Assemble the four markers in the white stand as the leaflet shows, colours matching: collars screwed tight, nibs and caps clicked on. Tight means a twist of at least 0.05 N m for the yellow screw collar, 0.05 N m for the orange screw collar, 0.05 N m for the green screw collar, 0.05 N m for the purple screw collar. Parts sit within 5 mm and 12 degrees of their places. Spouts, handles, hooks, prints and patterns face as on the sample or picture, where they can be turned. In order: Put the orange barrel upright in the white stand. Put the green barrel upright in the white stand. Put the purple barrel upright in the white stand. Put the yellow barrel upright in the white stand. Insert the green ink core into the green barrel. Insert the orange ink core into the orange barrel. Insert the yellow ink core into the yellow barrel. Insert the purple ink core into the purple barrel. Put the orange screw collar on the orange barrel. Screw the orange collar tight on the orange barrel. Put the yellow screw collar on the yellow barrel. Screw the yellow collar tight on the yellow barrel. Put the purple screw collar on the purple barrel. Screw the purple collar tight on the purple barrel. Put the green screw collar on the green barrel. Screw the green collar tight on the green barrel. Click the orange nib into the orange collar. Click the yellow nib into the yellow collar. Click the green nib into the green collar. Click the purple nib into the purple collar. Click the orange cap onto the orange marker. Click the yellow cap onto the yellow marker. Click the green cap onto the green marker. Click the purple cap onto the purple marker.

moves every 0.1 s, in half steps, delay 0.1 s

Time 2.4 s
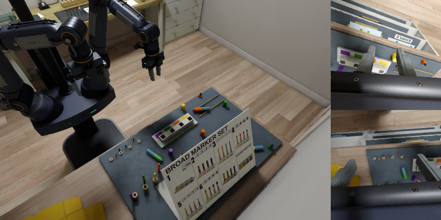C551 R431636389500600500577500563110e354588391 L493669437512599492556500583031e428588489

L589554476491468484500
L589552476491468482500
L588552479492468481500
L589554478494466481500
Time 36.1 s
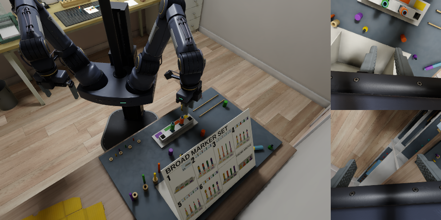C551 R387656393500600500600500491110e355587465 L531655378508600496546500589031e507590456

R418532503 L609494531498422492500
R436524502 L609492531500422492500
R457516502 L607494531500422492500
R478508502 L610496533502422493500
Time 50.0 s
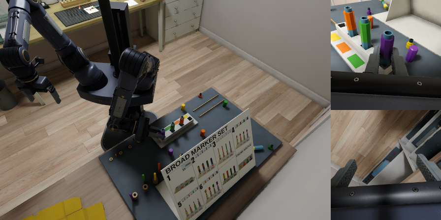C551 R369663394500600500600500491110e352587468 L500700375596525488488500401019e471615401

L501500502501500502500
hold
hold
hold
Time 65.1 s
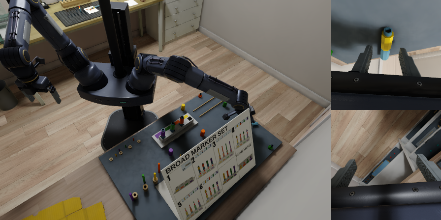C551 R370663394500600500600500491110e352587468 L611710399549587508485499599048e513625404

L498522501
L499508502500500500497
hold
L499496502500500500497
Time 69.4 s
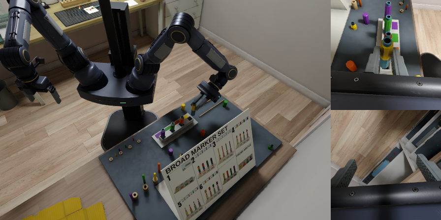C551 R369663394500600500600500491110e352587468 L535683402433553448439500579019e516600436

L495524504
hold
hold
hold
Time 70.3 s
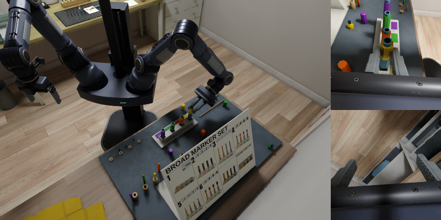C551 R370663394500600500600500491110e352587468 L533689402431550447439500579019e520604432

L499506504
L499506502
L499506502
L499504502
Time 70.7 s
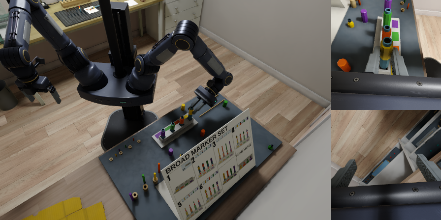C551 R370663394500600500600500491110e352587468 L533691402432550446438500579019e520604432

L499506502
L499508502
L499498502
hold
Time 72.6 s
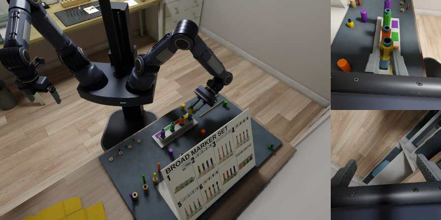C551 R370663394500600500600500491110e352587468 L533690402432550446438500578019e520604432

L500504500
L499504502
L499504502
L499506502
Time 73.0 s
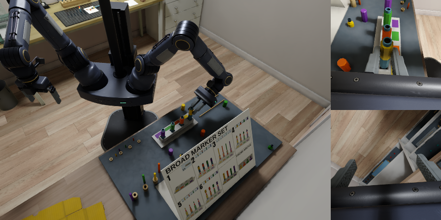C551 R370663394500600500600500491110e352587468 L533691402432550446438500578019e520604432

L499508502
L498512501
L499508502
L499508502
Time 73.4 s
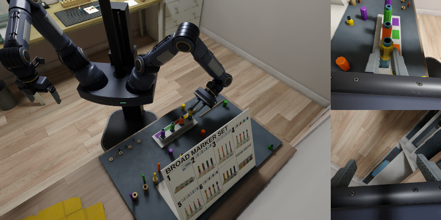C551 R370663394500600500600500491110e352587468 L534694402432550446438500578019e521606431

L499508502
L498508501
L499508502
L499508502
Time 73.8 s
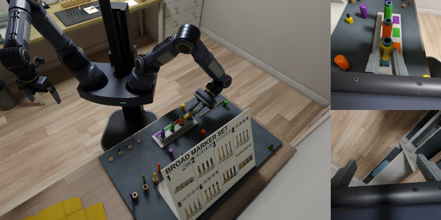C551 R370663394500600500600500491110e352587468 L534696402432550446438500578019e522607430

L499508502
L499508502
L499508502
L499508502
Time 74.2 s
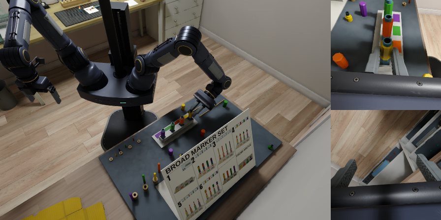C551 R370663394500600500600500491110e352587468 L534698402432550446438500578019e523609429

L499508502
hold
L498498501
hold
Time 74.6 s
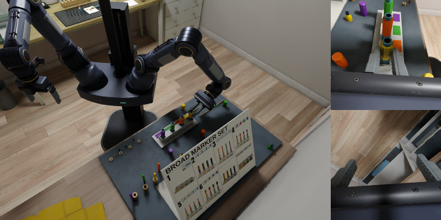C551 R370663394500600500600500491110e352587468 L534698402432550446438500578019e524609428

hold
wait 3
L499498502500500500512
hold
hold
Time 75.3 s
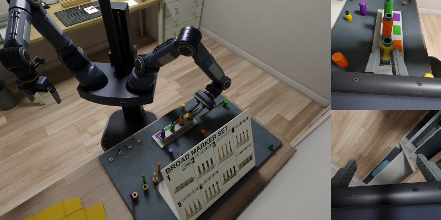C551 R370663394500600500600500491110e352587468 L534698402432550446438500578022e523609429

hold
L499490502
L499466502
L493440498499504498497
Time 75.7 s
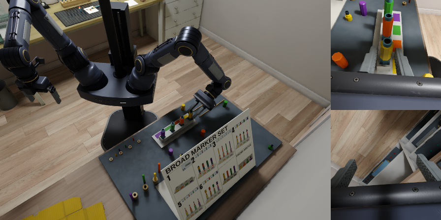C551 R370663393500600500600500491110e352587468 L534697402432550446438500578031e522607430

L486422487503510495500
L470428469507524490500
L453458445511540480497
L439490426513552473497
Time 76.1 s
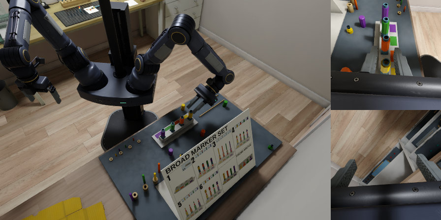C551 R370663394500600500600500491110e352587468 L529683398429556456448501585027e513598437

L432502418514558469497
L435502419509560466497
L439500418504560465497
L440500415501558466500e449514440
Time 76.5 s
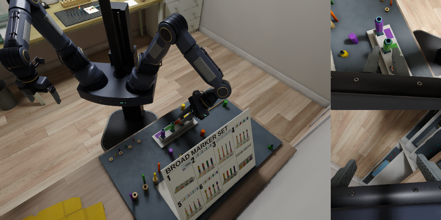C551 R370663393500600500600500491110e352587468 L516683380434574492488501599021e504598428

L440500415499556467500
L442500415494556466500
L443500412490558467500
L442500409487560468500
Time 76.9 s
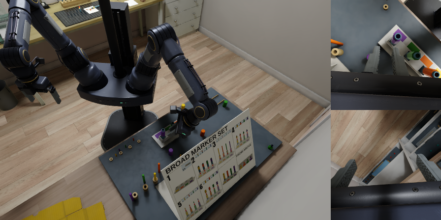C551 R370663394500600500600500491110e352587468 L504683362456589514530500595021e493602416

L444498408483558470500
L443498406480556473500
L443498406478556475500
L443498404476556476500
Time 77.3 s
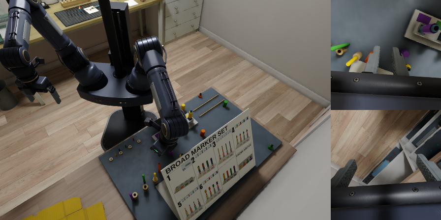C551 R369663394500600500600500491110e352587468 L491683342482597516567500574021e481609406

L443500404473556479500
L452508420477548484500
L471522450485530492500
L487528477491514496500
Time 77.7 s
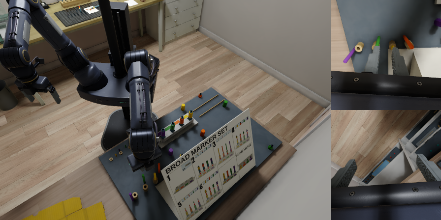C551 R369663394500600500600500491110e352587468 L480684324500600503590499545021e473616400

L498518494
hold
hold
hold
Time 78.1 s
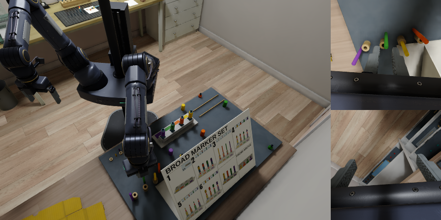C551 R369663394500600500600500491110e352587468 L479688322500600500591500542021e473617400

hold
hold
L502500501
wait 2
L501498504
hold
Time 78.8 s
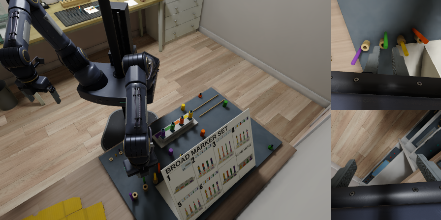C551 R369663394500600500600500491110e352587468 L480688322500600500591500542021e473617399

hold
L499510502
L499522502
L499526504e490510493
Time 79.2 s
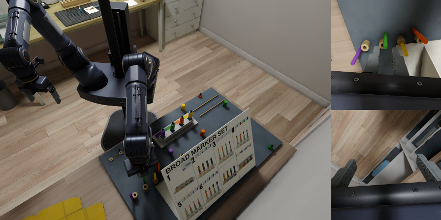C551 R369663394500600500600500491110e352587468 L480689322500600500591500542021e473617399

L501522504e492508494
L499512502
L501504502
hold
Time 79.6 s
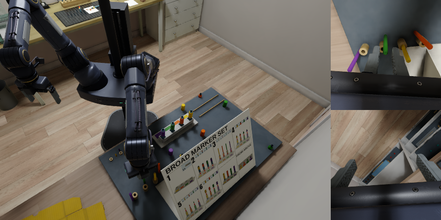C551 R369663394500600500600500491110e352587468 L479693322500600500591500542021e472618399

L501498502500500500497
L501498502500500500496
hold
hold
hold
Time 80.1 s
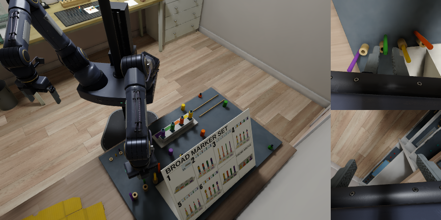C551 R369663394500600500600500491110e352587468 L480693322500600500591500542018e472618399

L499498502500500500497
hold
L501498502500500500497
hold
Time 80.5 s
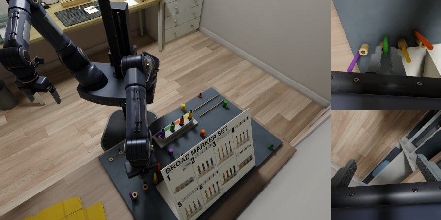C551 R369663394500600500600500491110e352587468 L479693322500600500591500542011e472618399

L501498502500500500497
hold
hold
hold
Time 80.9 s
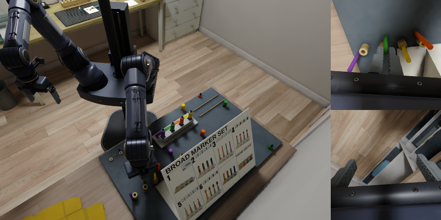C551 R369663394500600500600500491110e352587468 L479693322500600500591500542008e472618399

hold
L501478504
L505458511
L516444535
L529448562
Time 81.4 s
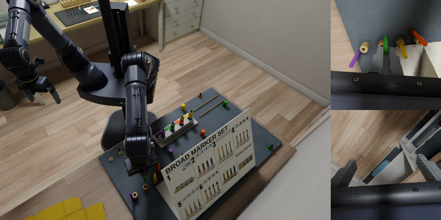C551 R369663394500600500600500491110e352587468 L480688324500600500591500542009e472616400

L538452581500502500500
L542458586
L542460588
L545460589
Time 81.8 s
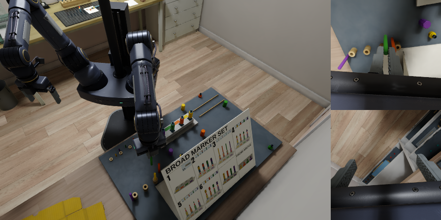C551 R369663394500600500600500491110e352587468 L490677342500600500591500541008e478599418

L542462588
L544460587
L542460588500502500500
L545458589
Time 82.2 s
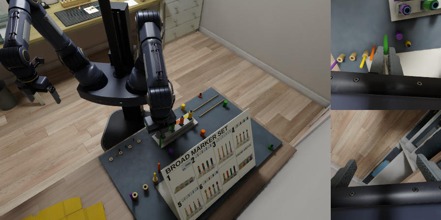C551 R369663394500600500600500491110e352587468 L498670358500600500591500541008e484592430

L543460590
L543462590502500499500
L539470584
L536480575
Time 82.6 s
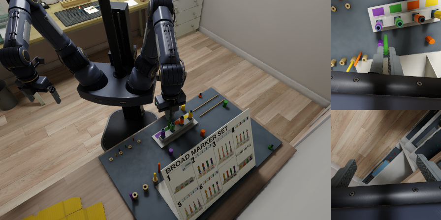C551 R369663394500600500600500491110e352587468 L508662378500600500592500540008e499587455

L522504548
L511522524
L502518506
L499506502
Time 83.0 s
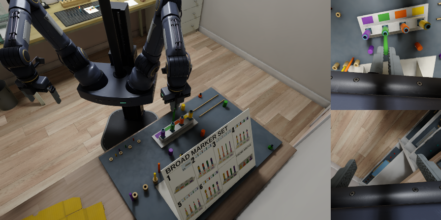C551 R369663393500600500600500491110e352587468 L511664384500600500592500540008e503588460

L499500502500502500500
hold
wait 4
L498498501
hold
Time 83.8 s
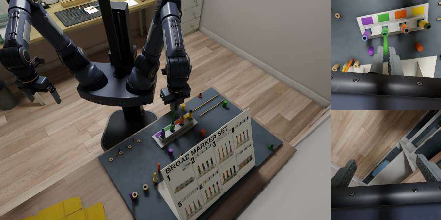C551 R369663394500600500600500491110e352587468 L511665384500600500592500539008e503588460

hold
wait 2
L499502502
L499506502
L499508502
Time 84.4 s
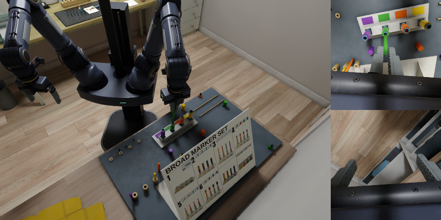C551 R369663394500600500600500491110e352587468 L511665384500600500592500539008e502588460

L501506502
L501506502502500499500
L499506502
L499508502500500500500
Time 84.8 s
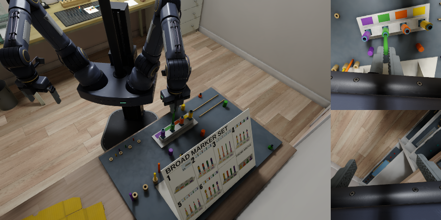C551 R369663394500600500600500491110e352587468 L511667384500600501592499539008e502588459

L499508502
L501508502
L499506502
L499504502
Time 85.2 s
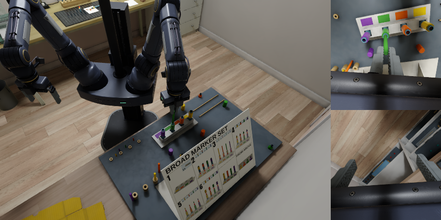C551 R369663394500600500600500491110e352587468 L511669384500600501592499539008e501588458

hold
hold
hold
L501516502
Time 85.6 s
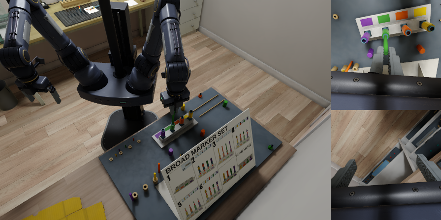C551 R369663394500600500600500491110e352587468 L511669384500600501592499539008e501588458

L501536502
L501554502
L499558502e479498471
L499558502
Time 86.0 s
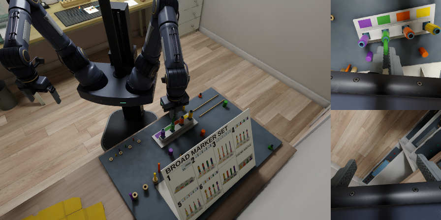C551 R369663393500600500600500491110e352587468 L511679384500600501592499539008e499587454

L499554502
L501542502
L501528502
L499514502
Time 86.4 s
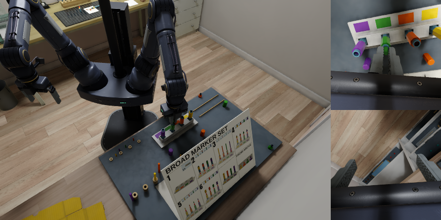C551 R369663394500600500600500491110e352587468 L511689384500600501592499539008e495588448

hold
hold
hold
L501498502
L501498502500500500511
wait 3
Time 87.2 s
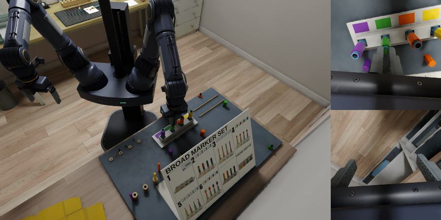C551 R369663394500600500600500491110e352587468 L511689384500600501592499539008e495588448

hold
hold
L501488502
L500468500
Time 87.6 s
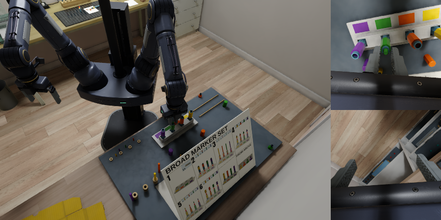C551 R369663394500600500600500491110e352587468 L511689384500600501592499539019e496588448

L494458485500502500500
L485464456500506500500
L477480430500510500500
L473500416500512500500
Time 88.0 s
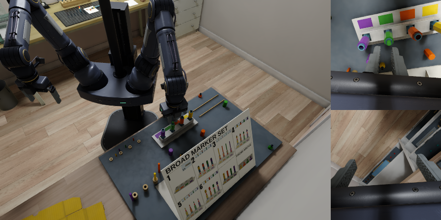C551 R369663394500600500600500491110e352587468 L509682378500600501593499537019e493588444

L471510408498512501500
L470514405498512501500
L470514405498512501500
L471514406498514501500
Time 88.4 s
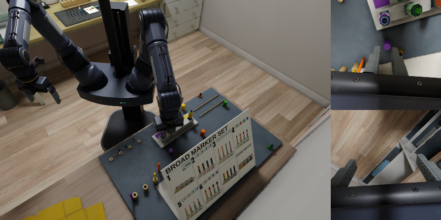C551 R369663394500600500600500491110e352587468 L502684358500600501596500528019e485595426

L472512412498514501500
L473510416498512501500
L477510430498510501500
L485506448498506501500
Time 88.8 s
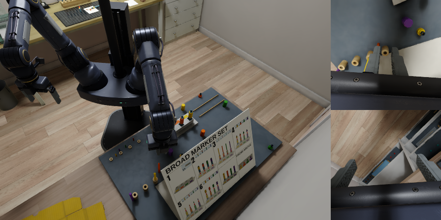C551 R369663394500600500600500491110e352587468 L497687340500600501598500519019e482604411

L492502471498504501500
L497500488
hold
hold
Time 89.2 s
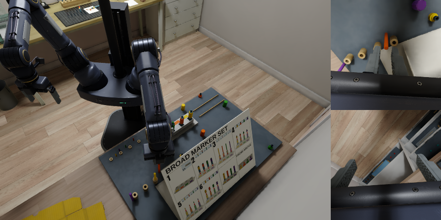C551 R369663394500600500600500491110e352587468 L495688334499600500599501517019e481607408

hold
L501510502
L501524502e491508490
L501528502
L501520502499500498500
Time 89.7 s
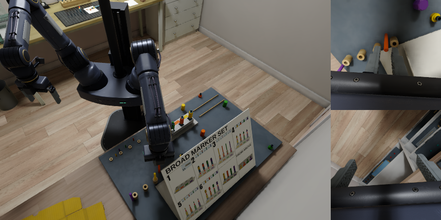C551 R369663394500600500600500491110e352587468 L495692334500600500599500517019e480608407

L501510504
hold
hold
L499498502500500500497
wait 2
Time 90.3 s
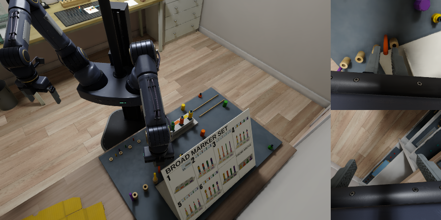C551 R369663394500600500600500491110e352587468 L495693334500600500599500517019e480608407

hold
L501498502500500500497
hold
L501500502500500500497
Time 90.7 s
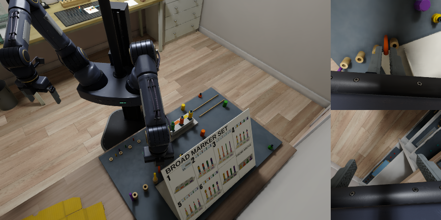C551 R369663394500600500600500491110e352587468 L495693334500600500599500517013e480608407

hold
L501498502500500500497
hold
hold
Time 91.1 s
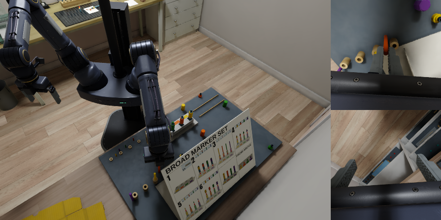C551 R369663394500600500600500491110e352587468 L495693334500600500599500517008e480608407

hold
L501476504
L504452513
L518440541
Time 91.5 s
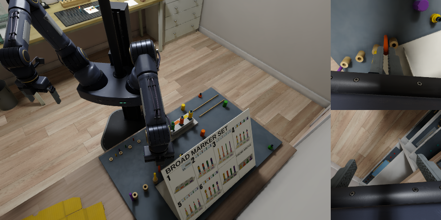C551 R369663393500600500600500491110e352587468 L495689335500600500599500517008e480606409

L531444570
L541448590
L540454595500502500500
L543456596
